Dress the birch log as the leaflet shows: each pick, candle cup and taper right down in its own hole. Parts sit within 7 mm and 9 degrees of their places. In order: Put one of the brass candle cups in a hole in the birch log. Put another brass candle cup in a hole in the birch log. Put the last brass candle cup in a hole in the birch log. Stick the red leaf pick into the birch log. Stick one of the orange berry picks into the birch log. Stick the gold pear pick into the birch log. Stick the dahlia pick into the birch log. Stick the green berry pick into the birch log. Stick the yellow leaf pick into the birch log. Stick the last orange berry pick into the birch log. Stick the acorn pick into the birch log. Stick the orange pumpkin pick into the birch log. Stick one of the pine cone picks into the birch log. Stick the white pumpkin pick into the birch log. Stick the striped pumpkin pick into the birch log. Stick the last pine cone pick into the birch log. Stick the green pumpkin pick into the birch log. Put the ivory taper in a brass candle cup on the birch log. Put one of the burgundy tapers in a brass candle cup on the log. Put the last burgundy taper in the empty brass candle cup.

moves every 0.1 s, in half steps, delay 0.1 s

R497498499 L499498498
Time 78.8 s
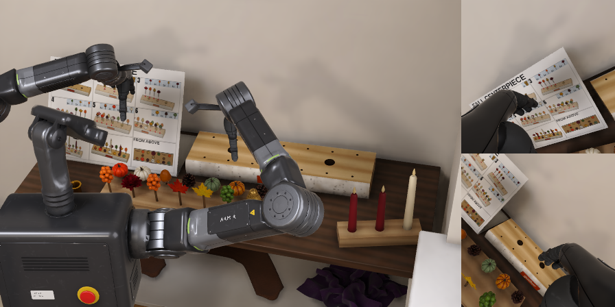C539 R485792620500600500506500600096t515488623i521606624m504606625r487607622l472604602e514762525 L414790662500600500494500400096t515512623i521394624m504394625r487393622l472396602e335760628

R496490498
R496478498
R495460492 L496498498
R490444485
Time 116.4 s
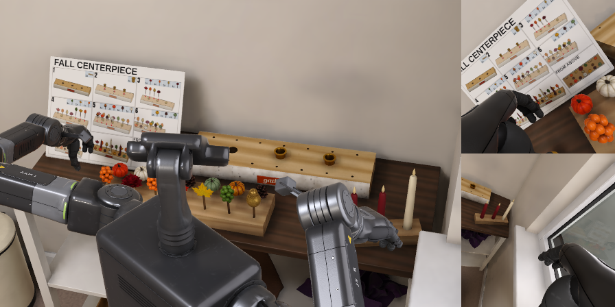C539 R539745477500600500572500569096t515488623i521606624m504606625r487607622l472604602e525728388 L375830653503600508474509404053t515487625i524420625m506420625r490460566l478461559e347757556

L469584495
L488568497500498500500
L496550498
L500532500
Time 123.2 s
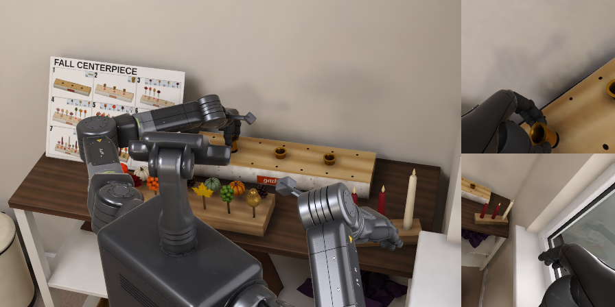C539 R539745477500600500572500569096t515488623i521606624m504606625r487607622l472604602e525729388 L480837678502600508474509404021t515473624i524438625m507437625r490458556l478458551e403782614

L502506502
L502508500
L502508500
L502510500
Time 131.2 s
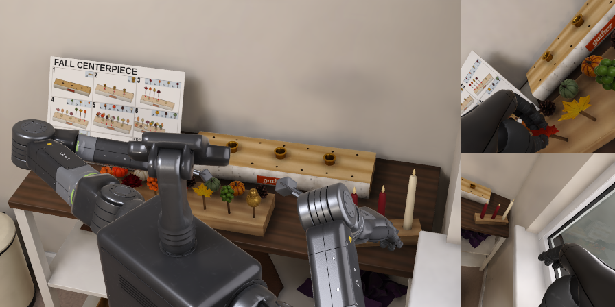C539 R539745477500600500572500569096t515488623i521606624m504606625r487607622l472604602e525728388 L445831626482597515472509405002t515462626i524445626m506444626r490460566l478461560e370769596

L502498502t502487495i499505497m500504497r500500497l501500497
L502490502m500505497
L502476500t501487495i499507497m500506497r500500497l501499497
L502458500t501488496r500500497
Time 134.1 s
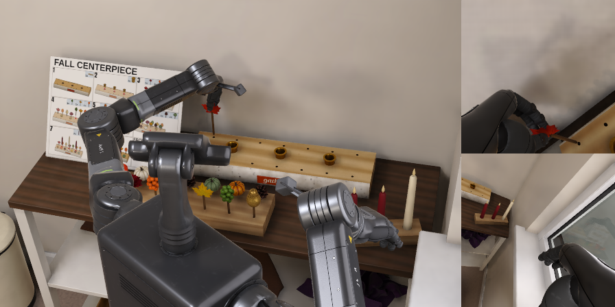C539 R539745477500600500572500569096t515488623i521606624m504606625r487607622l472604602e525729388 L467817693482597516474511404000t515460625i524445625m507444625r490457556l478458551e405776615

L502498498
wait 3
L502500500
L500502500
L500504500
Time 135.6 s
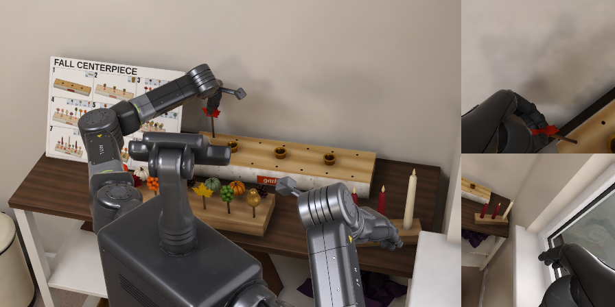C539 R539745477500600500572500569096t515488623i521606624m504606625r487607622l472604602e525729388 L466821693482597515475511404000t515460625i524445625m507444625r490457556l478458551e405778615

L504512500500492500500
L504510500500494500500
L502510502500494500500
L502512502500494500500
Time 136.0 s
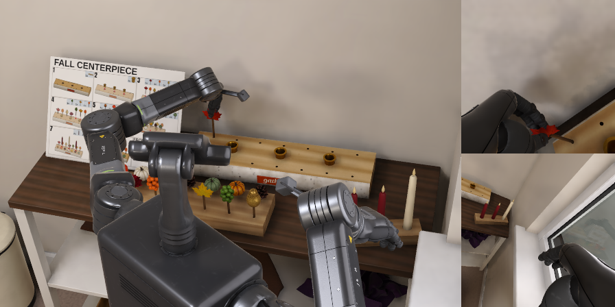C539 R539745477500600500572500569096t515488623i521606624m504606625r487607622l472604602e525729388 L467823693482597514480511403000t515460625i524445625m507444625r490457556l478458551e407779615

L502512500500492500500
L502512500
L502510500500496500500
L502510500
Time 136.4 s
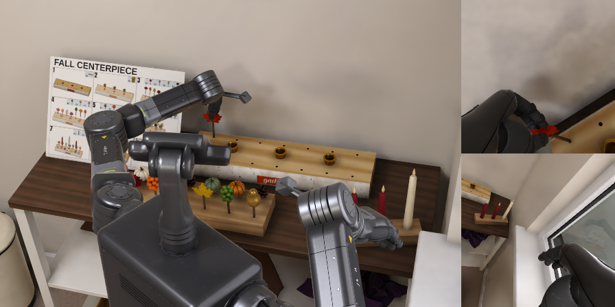C539 R539745477500600500572500569096t515488623i521606624m504606625r487607622l472604602e525729388 L467826693481597514484511402000t515460625i524445625m507444625r490457556l478458551e408780615

L502510500
L502510500
hold
hold
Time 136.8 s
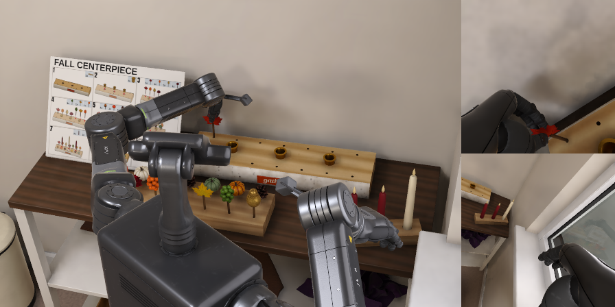C539 R539745477500600500572500569096t515488623i521606624m504606625r487607622l472604602e525729388 L467828693481597514485511402000t515460625i524445625m507444625r490457556l478458551e408780615

Lt502490497i498505499m499505498
Lt501497499i499502499m500502499
Lt500501500i500499500m500499500
Lt500501500
Lt500502500i500498500m500498500
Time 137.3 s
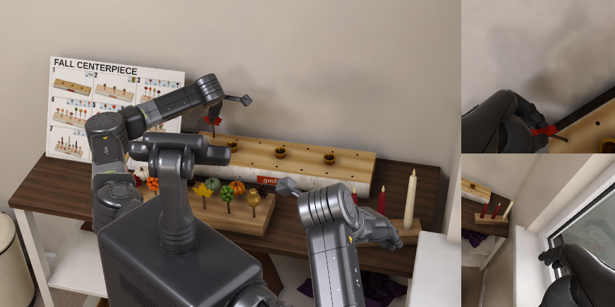C539 R539745477500600500572500569096t515488623i521606624m504606625r487607622l472604602e525729388 L467828693481597514485511402003t515462625i524444626m507443625r490457556l478458551e408780615

Lt500502500i500498500m500497500
Lt500507500i500494500m500494500r500501501l500501501
Lt500511500i500490500m500490500r500501502
Lt500515499i500485500m500486500r500502506l501502505
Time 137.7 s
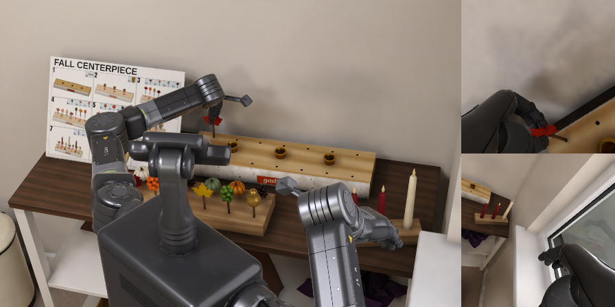C539 R539745477500600500572500569096t515488623i521606624m504606625r487607622l472604602e525729388 L467828693481597513485511402012t515466625i524440626m507438625r490457556l478459551e408780615

Lt500517499i500483500m500483500r500501504l501501504
Lt500514500i500487500r500502506
L502500500r500501505l501501503
hold
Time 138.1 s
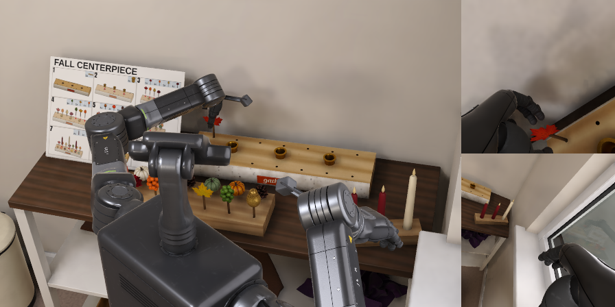C539 R539745477500600500572500569096t515488623i521606624m504606625r487607622l472604602e525729388 L467828693481597513485511402048t515484625i524422626m507421625r490460563l478460556e408780615

Lt500501500l500501502
Lr500500501l500500502
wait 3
L500496500
L500486500
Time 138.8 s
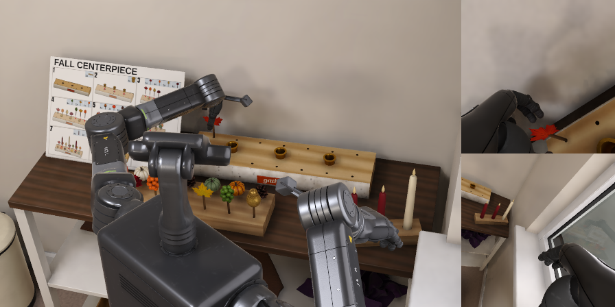C539 R539745477500600500572500569096t515488623i521606624m504606625r487607622l472604602e525729388 L467828693481597514485511402052t515486625i524420626m507420625r490460566l479461559e408780615

L500472500
L502452500
L500436496
L490418485e482470498
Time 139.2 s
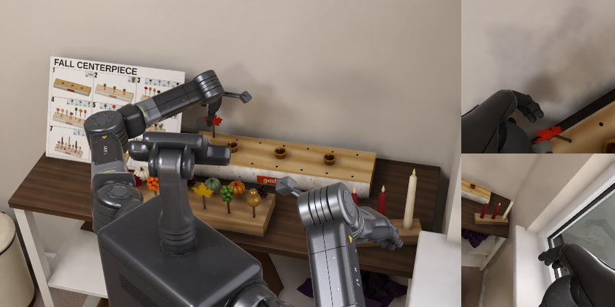C539 R539745477500600500572500569096t515488623i521606624m504606625r487607622l472604602e525729388 L467820693481597514485511402052t515486625i524420626m507420625r490460566l479461559e408778616

L474414469500500498500e457464491
L452428445502498498500
L435456425502498496500
L426484416501498494500
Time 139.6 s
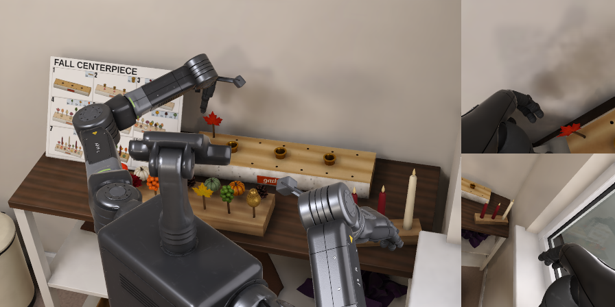C539 R539746477500600500572500569096t515488623i521606624m504606625r487607622l472604602e525729388 L460808686482597515485512402052t515486625i524420626m507420625r490460566l479461559e396773612

L424502414499498494500
L422514412499498494500
L422518414499498494500
L420522416501498494500
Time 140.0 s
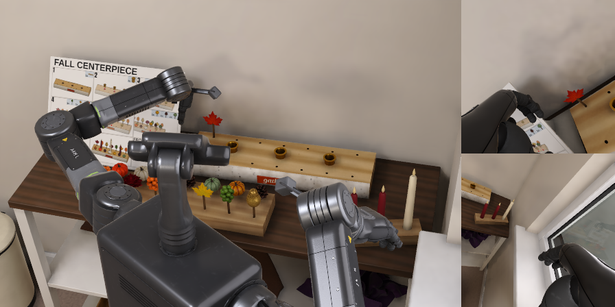C539 R539745477500600500572500569096t515488623i521606624m504606625r487607622l472604602e525729388 L443809668487598516487514402052t515486625i524420626m507420625r490460566l479461559e375770601

L419524420501498494500
L417524423501498494500
L413526427499496492500e422466396
L408528436499496492500e432472391
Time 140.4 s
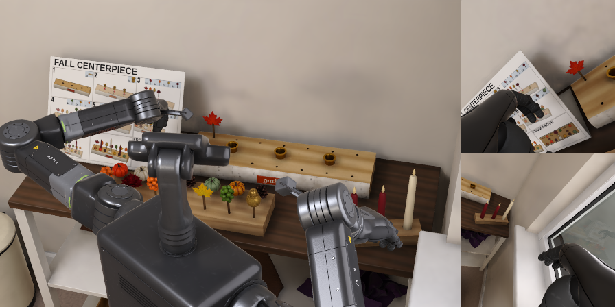C539 R539745477500600500572500569096t515488623i521606624m504606625r487607622l472604602e525728388 L429813655490598517489516402052t515486625i524420626m507420625r490460566l479461559e359763584

L403530442501496490500
L402530453501498492500
L405530460503498492500
L416528469501498492500
